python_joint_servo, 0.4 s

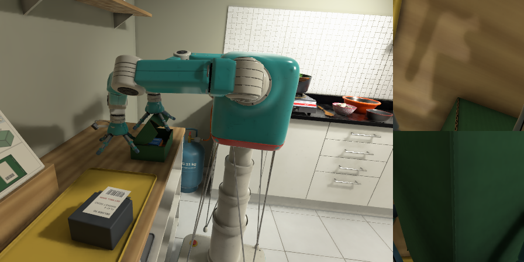R joints 87 28 -87 95 -89 77 121, 400 -35 925, -6 0 -100, -79 62 4, 126, tips 0 -105 99, 104 0 100, 0 105 99, -104 0 100. L joints 88 22 -105 66 -79 63 43, 520 95 853, 1 6 -100, 96 -27 -1, 126, tips 0 103 102, 104 0 100, 0 -104 100, -102 0 102. Torso joints 486. Base. Camera 59 871 1303, 15 -92 -37, -98 -19 7
right.servo_j([1.514, 0.483, -1.511, 1.656, -1.547, 1.335, 2.120])
right.gripper.move(0.126)
right.move_thumb(0.000, -0.105, 0.099)
right.move_index(0.104, 0.000, 0.100)
right.move_middle(0.000, 0.105, 0.099)
right.move_ring(-0.104, 0.000, 0.100)
left.servo_j([1.541, 0.391, -1.825, 1.153, -1.382, 1.102, 0.745])
left.gripper.move(0.126)
left.move_thumb(0.000, 0.103, 0.102)
left.move_index(0.104, 0.000, 0.100)
left.move_middle(0.000, -0.104, 0.100)
left.move_ring(-0.102, 0.000, 0.102)
torso.move(0.486)
base.move(0.000, 0.000, 0.000)

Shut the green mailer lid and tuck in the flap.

right.servo_j([1.510, 0.487, -1.521, 1.677, -1.579, 1.317, 2.143])
right.move_thumb(0.000, -0.100, 0.104)
right.move_index(0.103, 0.000, 0.100)
right.move_middle(0.000, 0.103, 0.100)
right.move_ring(-0.101, 0.000, 0.103)
left.servo_j([1.541, 0.391, -1.825, 1.152, -1.382, 1.102, 0.745])
left.move_thumb(0.000, 0.104, 0.099)
left.move_index(0.106, 0.000, 0.099)
left.move_middle(0.000, -0.105, 0.099)
left.move_ring(-0.105, 0.000, 0.098)
